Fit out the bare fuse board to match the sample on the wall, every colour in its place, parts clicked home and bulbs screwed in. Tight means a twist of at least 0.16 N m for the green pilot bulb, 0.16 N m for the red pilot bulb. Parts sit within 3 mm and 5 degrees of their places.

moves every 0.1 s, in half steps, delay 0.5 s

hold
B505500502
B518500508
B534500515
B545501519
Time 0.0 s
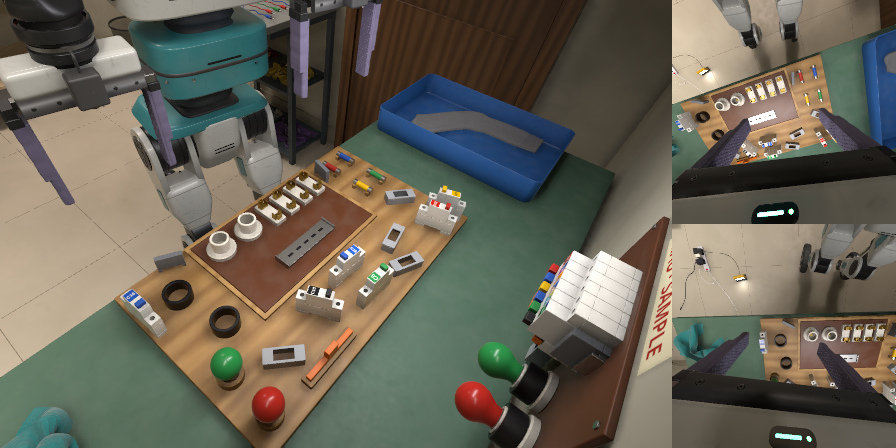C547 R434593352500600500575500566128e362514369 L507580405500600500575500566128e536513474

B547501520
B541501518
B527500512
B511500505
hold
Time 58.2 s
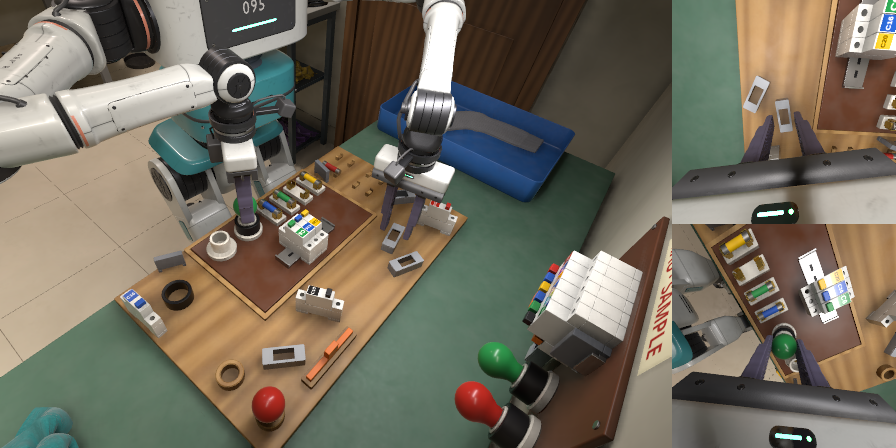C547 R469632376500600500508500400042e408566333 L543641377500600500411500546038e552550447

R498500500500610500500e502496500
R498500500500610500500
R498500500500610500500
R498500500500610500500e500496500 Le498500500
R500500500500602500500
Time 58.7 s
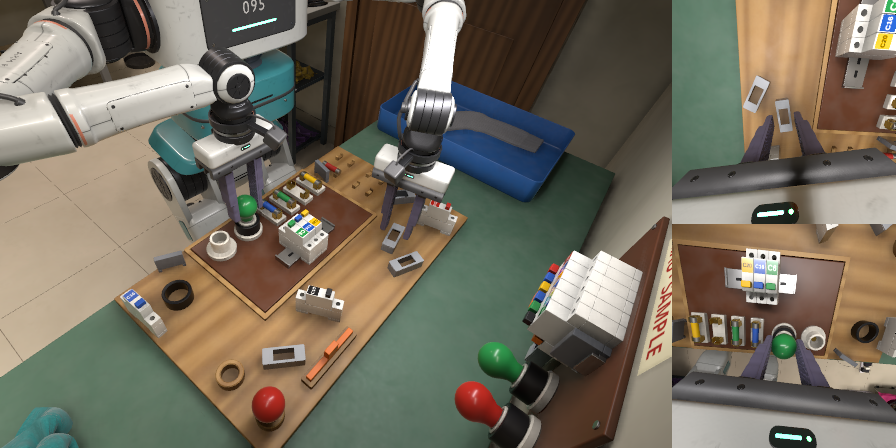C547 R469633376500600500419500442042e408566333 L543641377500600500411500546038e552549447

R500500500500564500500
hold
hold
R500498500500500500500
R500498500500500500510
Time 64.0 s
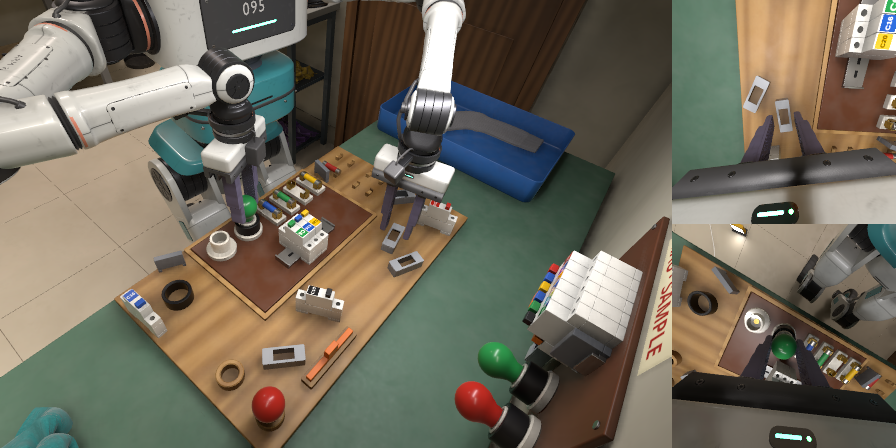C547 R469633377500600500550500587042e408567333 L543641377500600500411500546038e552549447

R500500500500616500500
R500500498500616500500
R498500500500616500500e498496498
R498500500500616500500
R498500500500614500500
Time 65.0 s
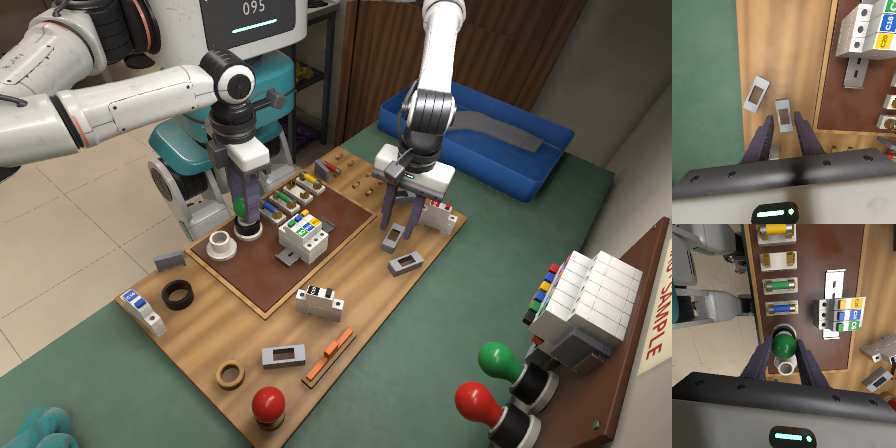C547 R469633377500600500544500410042e408567333 L543641377500600500411500546038e552549447

R498500500500614500500
R498500500500616500500e498498498
R498500500500616500500
R498500500500612500500
R498500500500598500500
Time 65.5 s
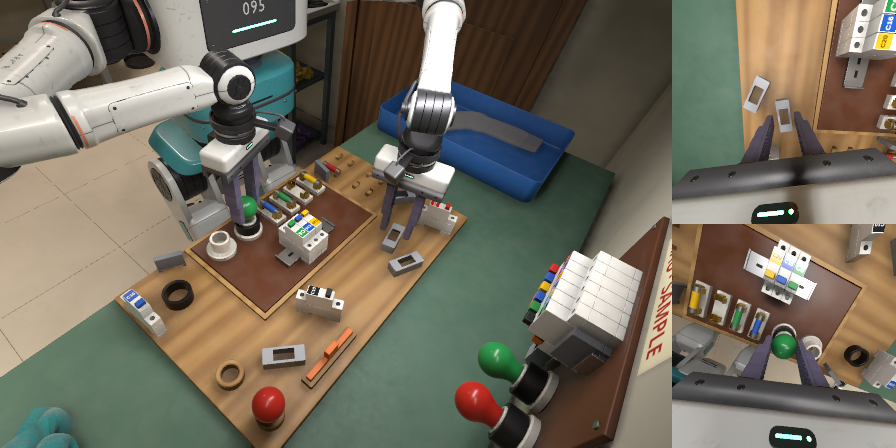C547 R469633376500600500442500418042e408566333 L543641377500600500411500546038e552549447

R498500502500580500500e500496498 L500502500
R500498502500564500500 L498512500
R500498502500554500500 L498524500
R500500498500548500500 L500532500
R498500498500544500500 L500530500
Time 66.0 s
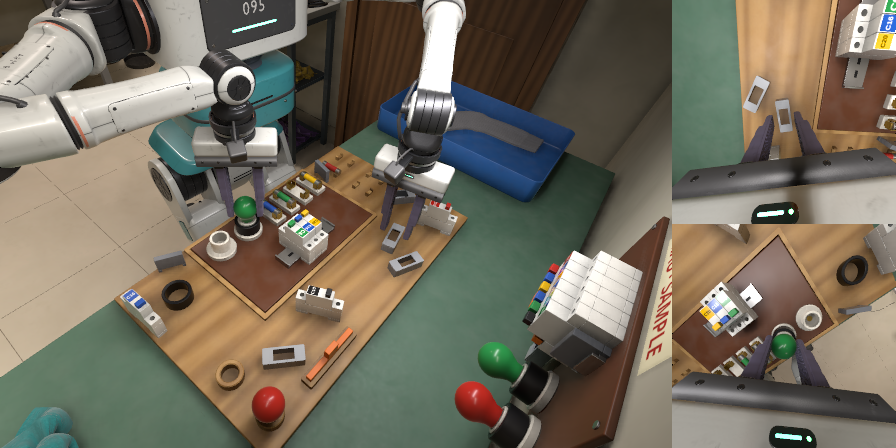C547 R469633376500600500400500507042e408567333 L543641377500600500411500546038e552549447

R498500498500530500500 L500520500
R500500500500514500505
hold
hold
hold
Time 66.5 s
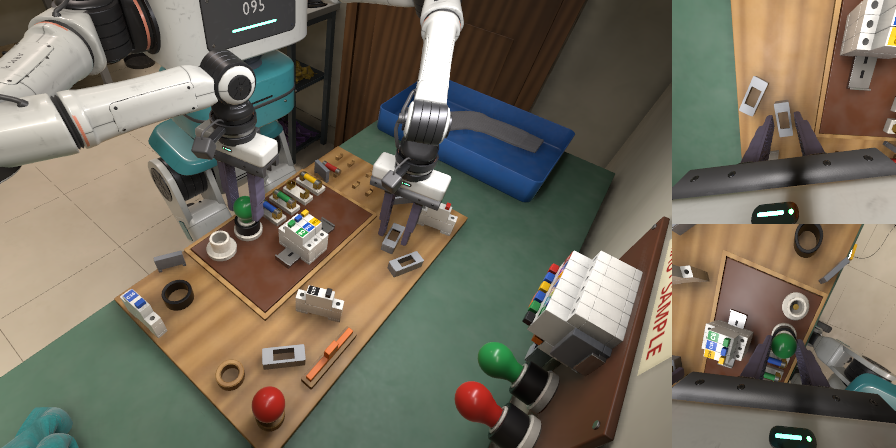C547 R469633377500600500414500551044e408566333 L543647377500600500411500546038e552553446

hold
hold
hold
R500500500500504500510 L500500500500500500462
R500500500500504500509
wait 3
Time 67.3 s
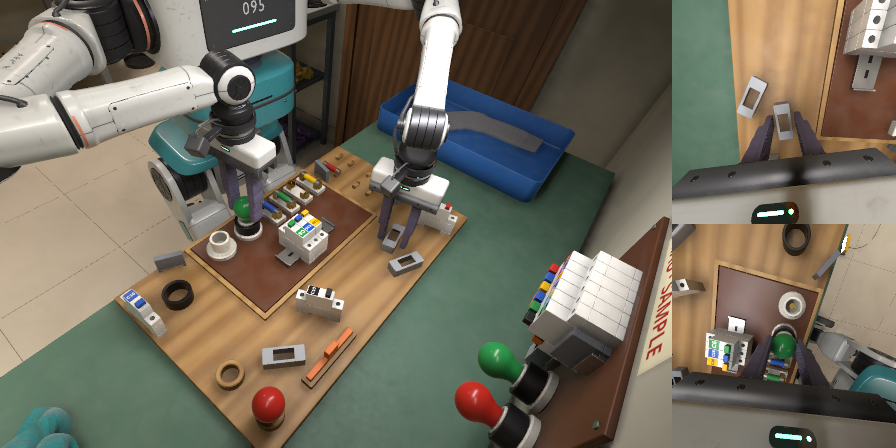C547 R469633376500600500416500555043e408566333 L543648376500600500411500546038e552553446

hold
R500490500
R500472500
R500454500 L500492500
R498442500 L498478500500498500500
R503442491500490500486 L485464507500488500500
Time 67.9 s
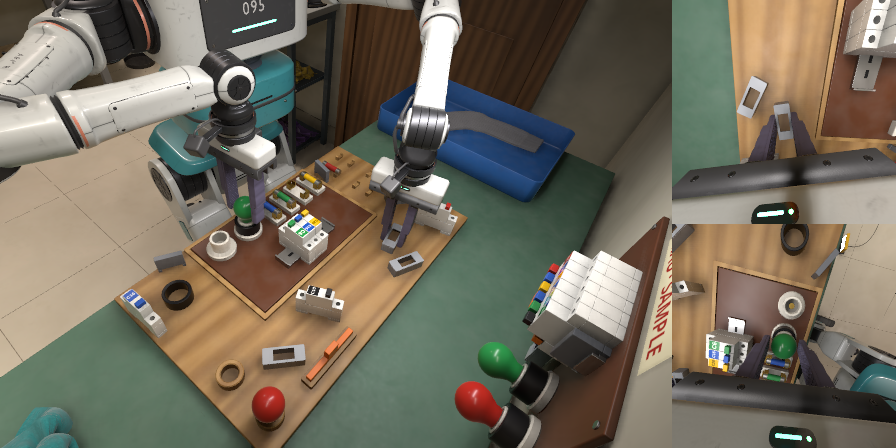C547 R469633376500600500417500556052e408566333 L543648376500600500411500546025e552553446

R510456476500474500500 L462458515500474500500
R515478459500458500500e490490502 L439462521500460500500
R520498442500442500500e486502500 L420470528500446500500
R523510433500434500500e490514500 L410478532500440502500
R525516431500430500500e494514499 L408484532500438502500
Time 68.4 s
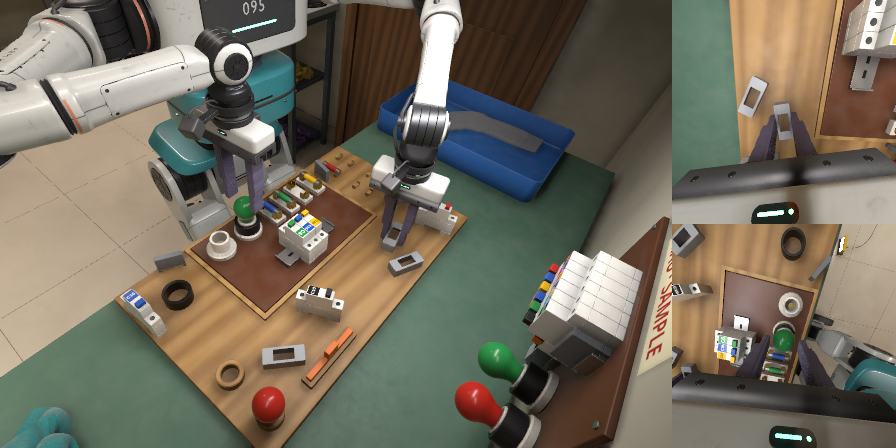C547 R469622376500600499417500555052e408561333 L542645377500600500410500544025e552550447

R525520431500428500500 L408486532502436502500
R525522431498428500500 L408486534502436502500
R525522433498428498500 L408486534500436502500
R525520433498428498500 L406488533500436500500
R525520431498428498500 L410494532500436500500
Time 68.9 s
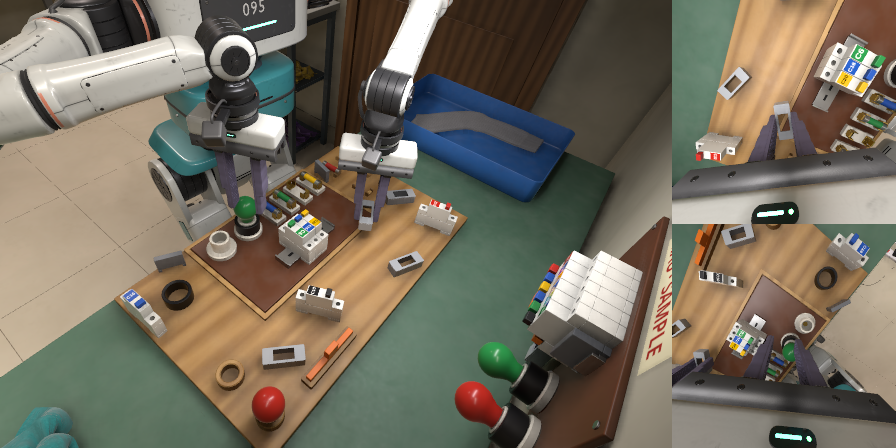C547 R474620363500600501401500510038e405562333 L523636383500600499400500501025e547537447

R526520430500430498500 L416502529500440502500
R527520432500430500500 L433512524500454502500
R525518433498428498500 L460522513500472502500
R525520433498428498500 L483522505500488502500
R527522432498428498500
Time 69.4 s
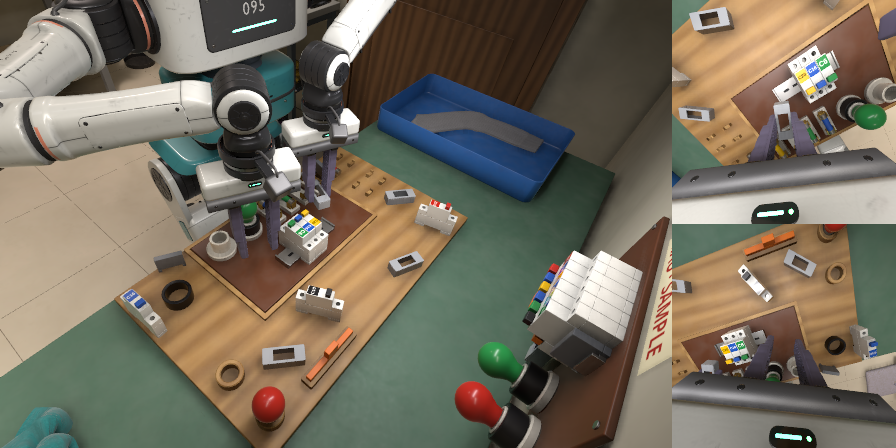C547 R481625344500600500416500446038e408566333 L498633392501600500417500444025e534526443

R525526433498430500500 L500502500
R523532435498432500500
R519538448500446498500
R511538470500466498500
R506528487498484498500
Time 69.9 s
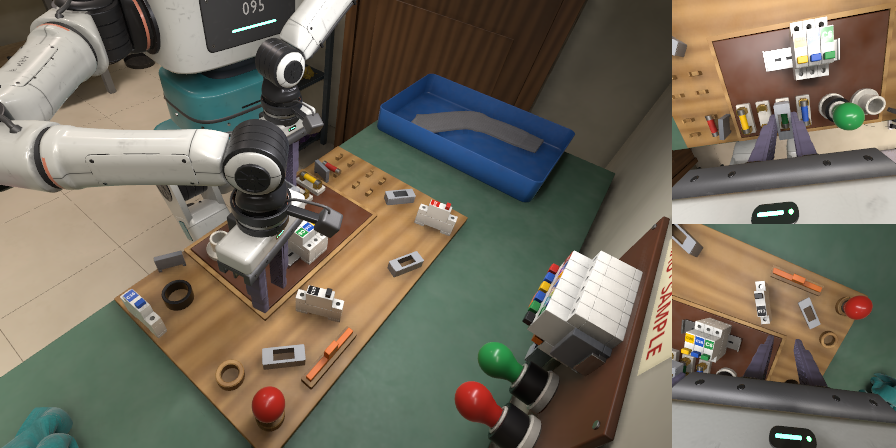C547 R488631325500600501467501406038e414568333 L485637397500600500437500423025e527524440

R503512495
hold
R500500500500500500500
hold
hold
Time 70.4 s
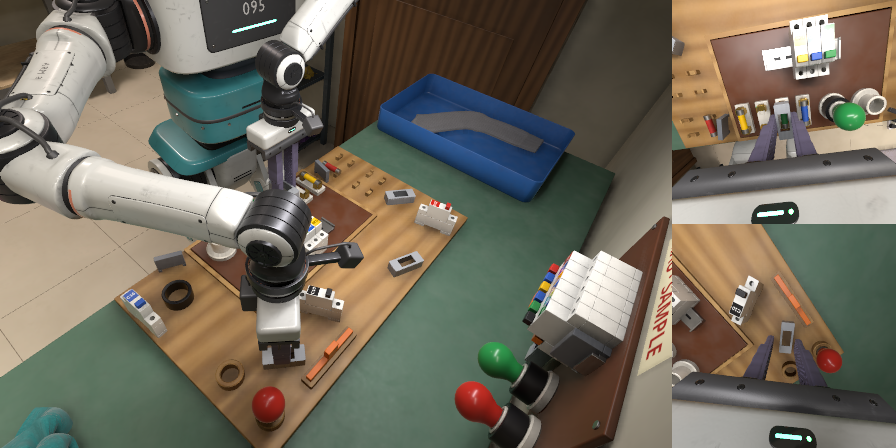C547 R493640312500600501514501401038e421572334 L485637397500600500437500423025e527524440

L500504500500498500500
L500508500
L500514500
L500518500
L500514500
hold
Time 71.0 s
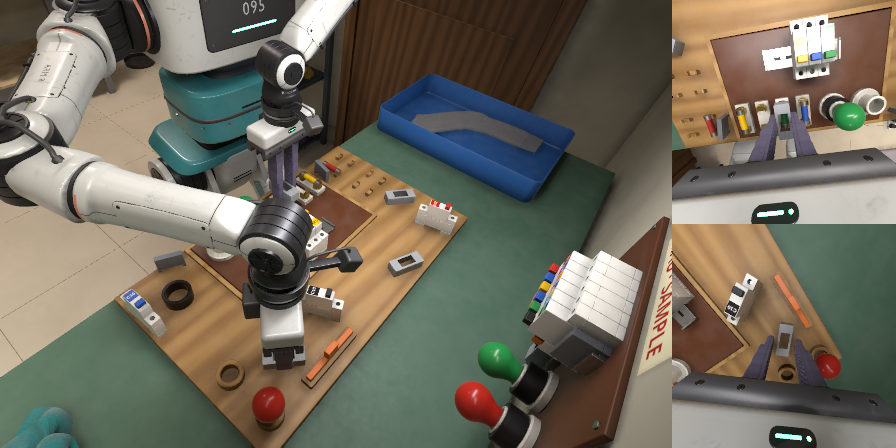C547 R493641312500600500515500401038e421572334 L485637397500600500437500422025e527524440

hold
hold
L500514500
L500528500e502520489
Re500492500 L500532500e512532488
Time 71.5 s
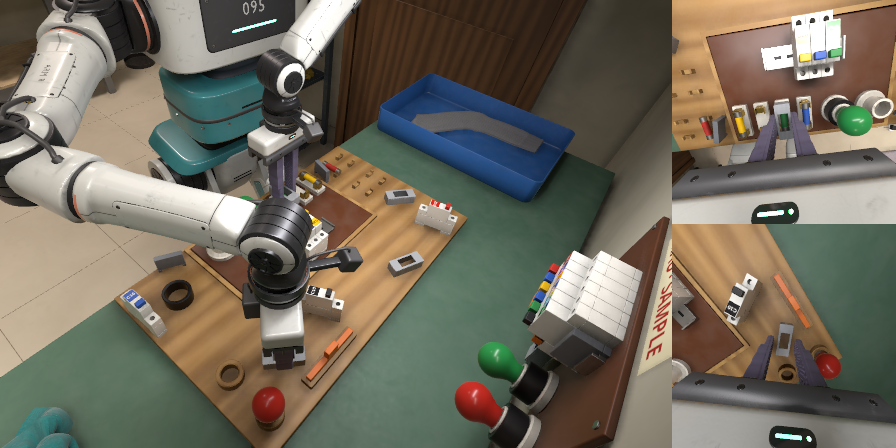C547 R493641312500600500515500401038e421572334 L485640396500600500437500422025e526526438

R500500500 L500534500e516538487
L500536500e510532486
R499506496 L500534500500500500500e502522489
R501516496 L500524500e505520493
R501526496 L500514500e508514497
R502532498 L500506500e504504499
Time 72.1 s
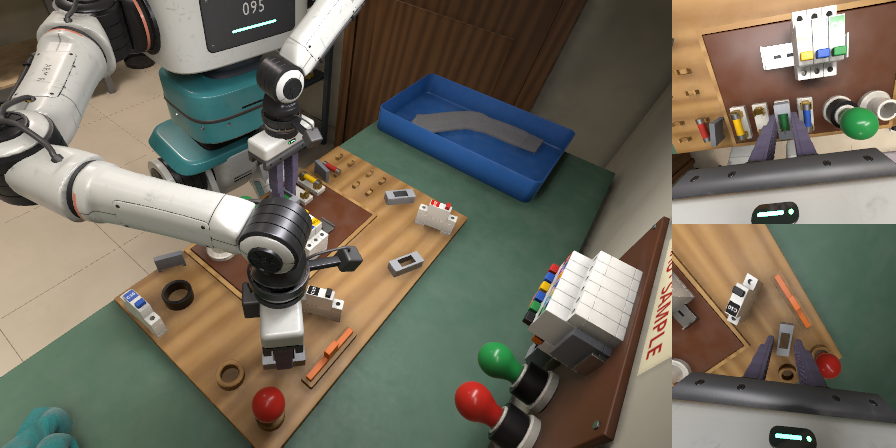C547 R493640312500600500515500401038e421571334 L485643397500600500437500422025e529530437

R500532498 L500500500
R500520500 L500498500
hold
hold
hold
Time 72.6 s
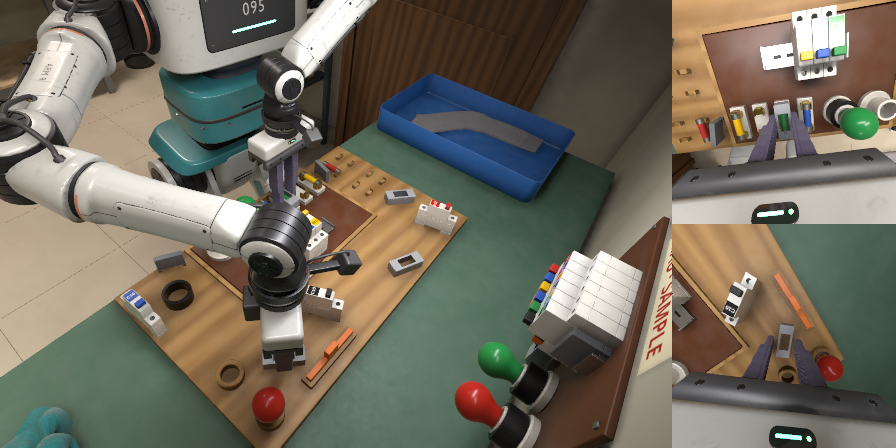C547 R493644312500600500515500401038e421573334 L485643397500600500437500422025e531532437

R500500500500500500462 L500498500500500500510
L500498500500500500506
hold
hold
hold
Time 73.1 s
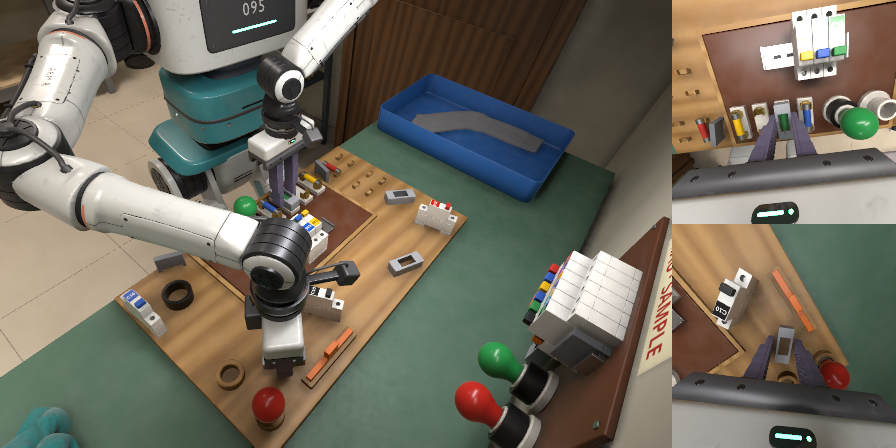C547 R493648312500600500515500401038e421574334 L485643397500600500437500422025e531532437

hold
R500498500 L500498500
R500486500 L500484500
R498468502 L500468500
R496444515500504500500 L504456501500498500500
R495430529500510500500 L515452504500494500507
R491432552500516500500 L542462509500484500500
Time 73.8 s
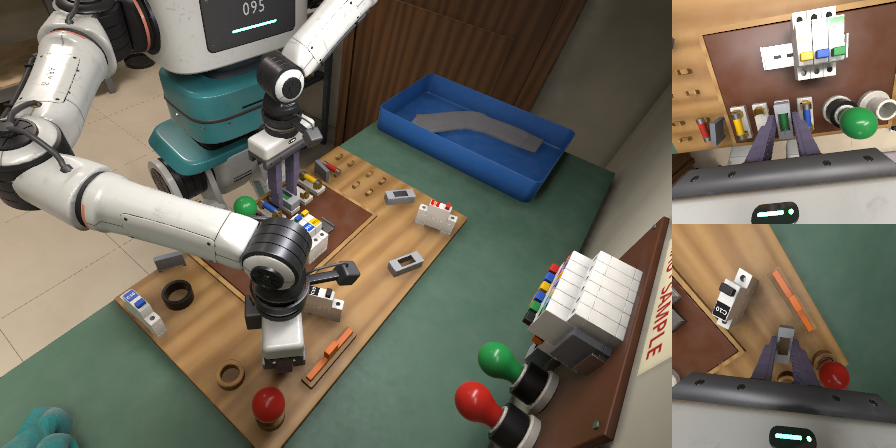C547 R493648312500600500515500401025e421573334 L485643397500600500437500422031e531531437

R486440573500522502500 L569476510500472500500
R485454588502526502500 L588490515500464500500
R484468594502530502500 L598500517500462500500
R482476596502530500500 L600506517500462500500
R483478598502530500500 L600510517502460500500
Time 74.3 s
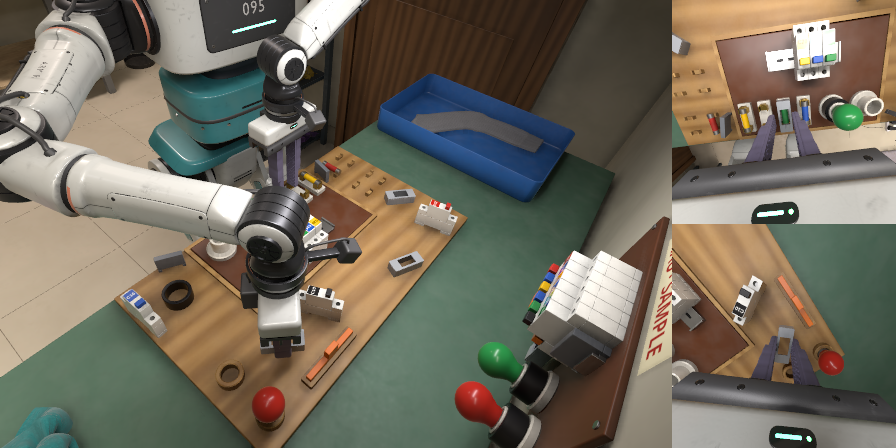C547 R492635316501600500509500400025e418568333 L488633397500600500440500420031e535526444

R483478598502532502500 L600510515502460498500
R483478598502532502500 L600510517500462498500
R483478600502530502500 L600508517500462498500e547526551
R483478600502530502500e523480502 L598512515500462500500e556548551
R485484598502530502500e529478503 L592522514500462500500e551556546
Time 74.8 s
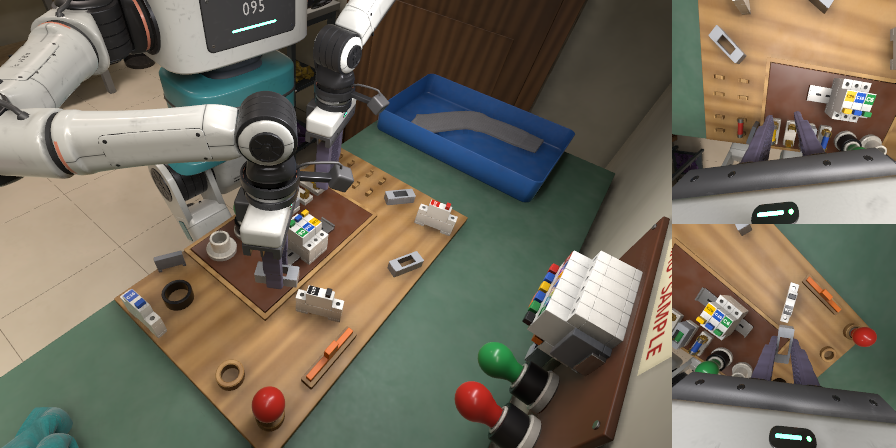C547 R488624341501600499484499401025e413565333 L513631401499600500470499405038e547525458

R485494598502530500500 L582528514500466498500e539550536
R483518590502528500500 L557530510502478498500e523536518
R485544578502524502500 L529528505502490498500e513526506
R491568554502518502500 L510518500500496498500e506516499
R496576533502510500500 Le502506502
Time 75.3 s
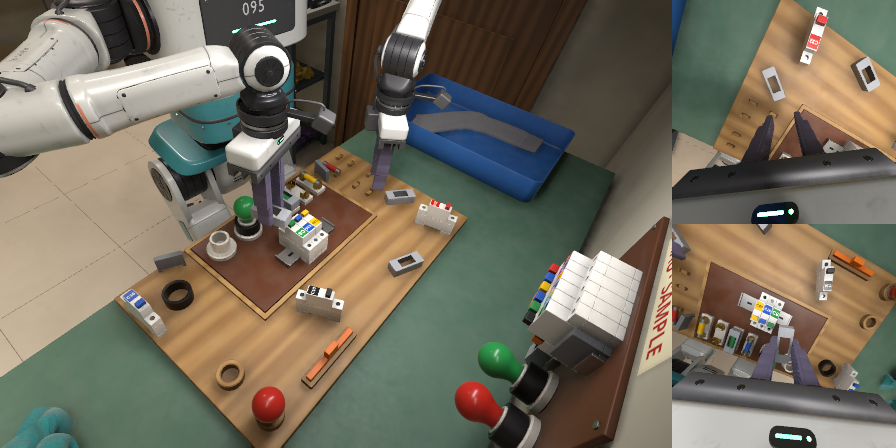C547 R483618367500600499456499410025e417560333 L540635406499600500507500400038e560534471

R497564517
R499544504500502498500
R500522500
hold
R500500500
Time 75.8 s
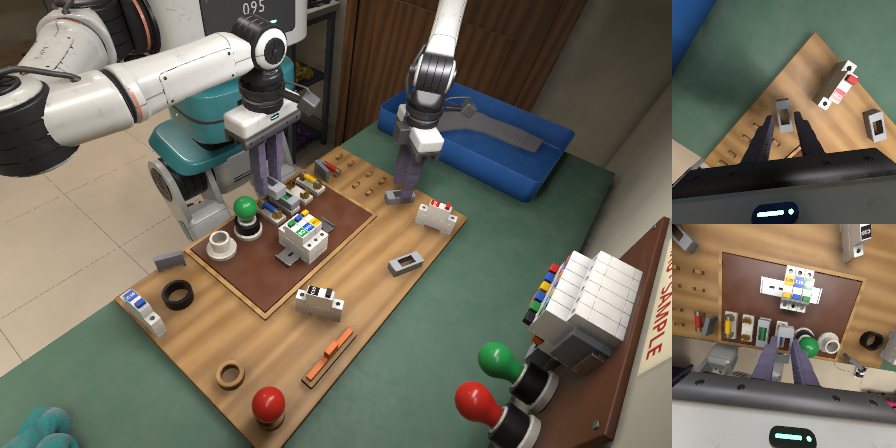C547 R479629387499600500438500422025e426565335 L550641408500600500522500402038e564540474

hold
hold
R500502500
R500506498
R500514498
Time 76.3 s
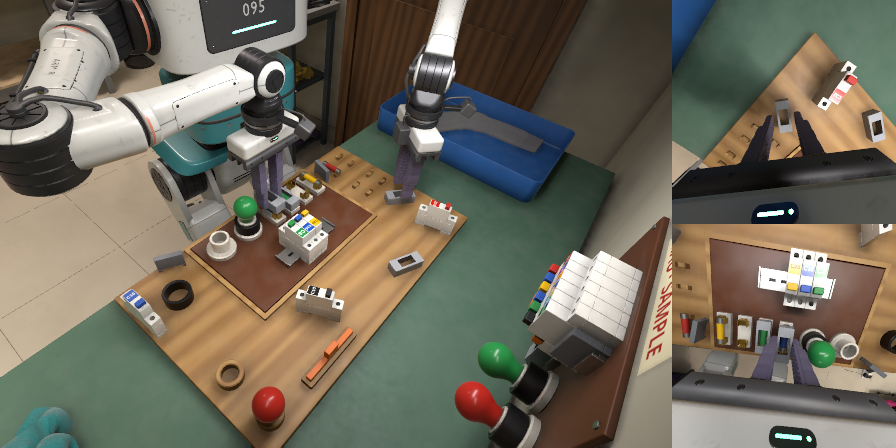C547 R479637388500600500437500422025e426568335 L550641408500600500521500402038e564540474

R500520500
R500514502
hold
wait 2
R500514498
R500528498
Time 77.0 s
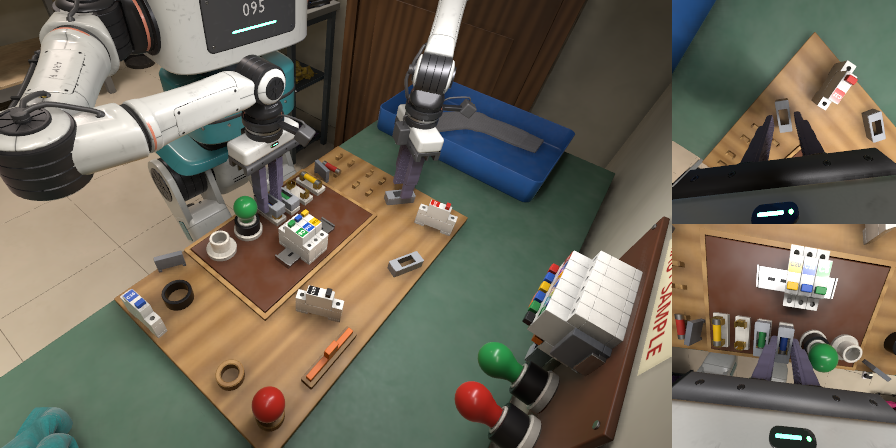C547 R479640388500600500437500422025e426570335 L550641408500600500521500402038e564540474

R500534500
R500534500
R500536500
R500534500 L502506498
R500524500 L502516498
R500512500 L502524498
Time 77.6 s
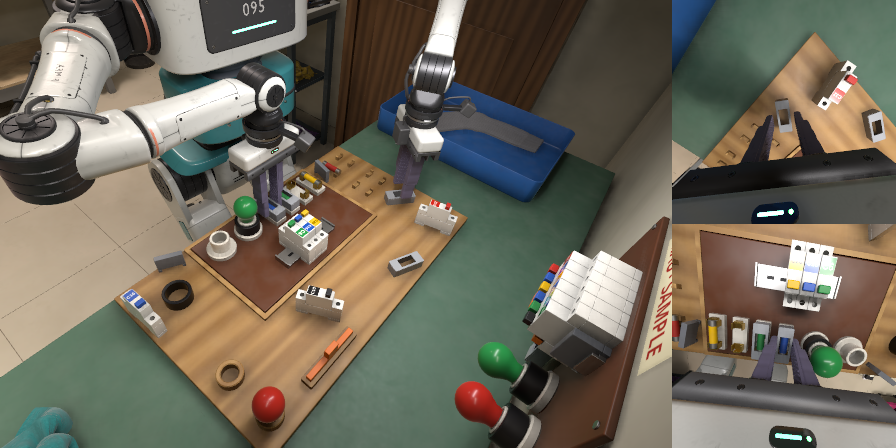C547 R479643388500600500437500422025e426572335 L550641408500600500521500402038e564540474

R500504500 L502530498
R500500500 L500530500e508524497
R500498500 L500518500
hold
hold
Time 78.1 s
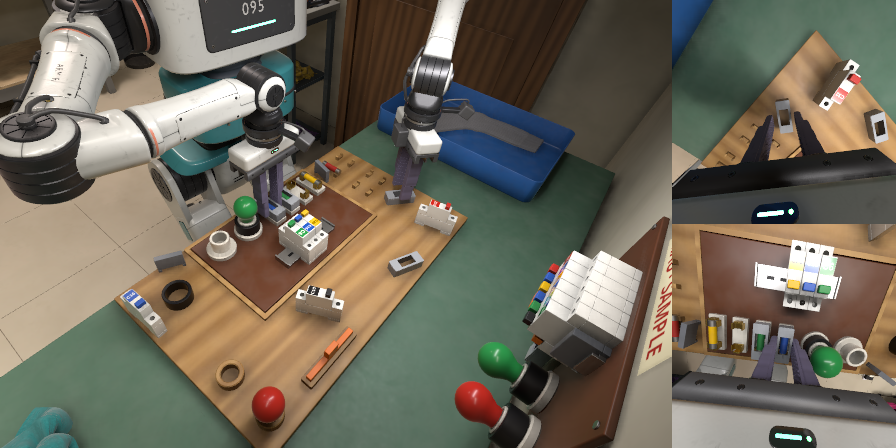C547 R479643388500600500437500422025e426572335 L550644408500600500522500402038e564542473

hold
R500498500500500502510 L500500500500500500462
R500498500500500500506
hold
hold
hold
